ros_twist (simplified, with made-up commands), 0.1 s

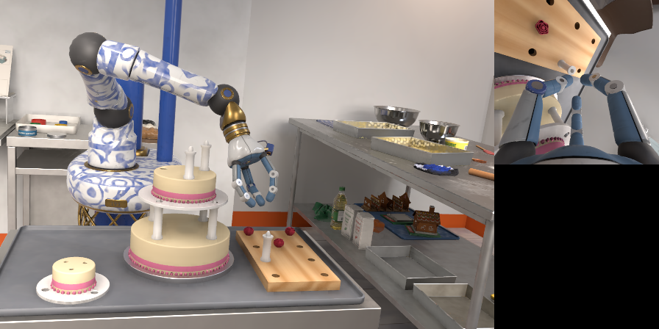R 505 392 158, 45 38 -81, 86 6 51, 28, tips 0 -15 146, 14 8 147, -31 18 147. Base. Camera 1620 207 480, -97 12 -21, 11 99 9

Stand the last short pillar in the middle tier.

twist: {linear: {x: 0.002, y: 0.003, z: -0.110}, angular: {x: 0.00, y: 0.00, z: 0.00}}
gripper: {position: 0.028}
thumb: {thumb_x: 0.000, thumb_y: 0.000, thumb_z: 0.000}
index: {index_x: 0.000, index_y: 0.000, index_z: 0.000}
middle: {middle_x: 0.000, middle_y: 0.000, middle_z: 0.000}
cmd_vel: {linear: {x: 0.000, y: 0.000}, angular: {z: 0.00}}
